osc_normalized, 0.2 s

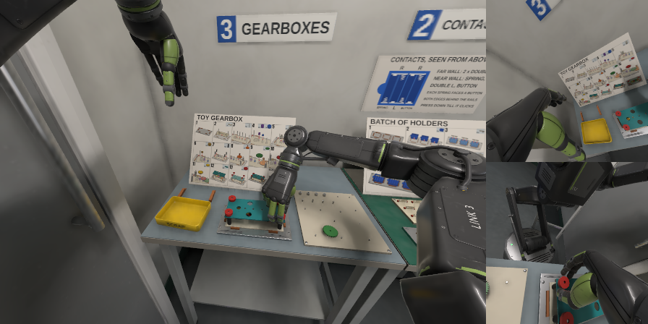R 390 -297 61, -3 -2 -100, -48 88 0, 26, tips 16 26 124, 25 67 126, 6 68 125, -10 43 56, -22 42 51. L 516 -80 388, -1 0 -100, -94 33 1, 96, tips 15 12 123, 21 -106 124, 4 -106 125, -13 -107 122, -28 -104 102. Base. Camera 104 -41 447, 79 -37 -50, -42 -91 0

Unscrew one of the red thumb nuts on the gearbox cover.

[-0.004, 0.006, 0.000, -0.018, -0.009, -0.632, 0.42, 0.000, 0.000, 0.000, 0.000, 0.008, 0.000, 0.000, 0.000, 0.000, 0.001, -0.008, 0.019, -0.001, -0.007, 0.019, 0.000, 0.000, 0.000, 0.000, 0.000, 0.000, -1.00, 0.000, 0.000, 0.000, 0.000, 0.000, 0.000, 0.000, 0.000, 0.000, 0.000, 0.000, 0.000, 0.000, 0.000, 0.000, 0.000, 0.000, 0.000]
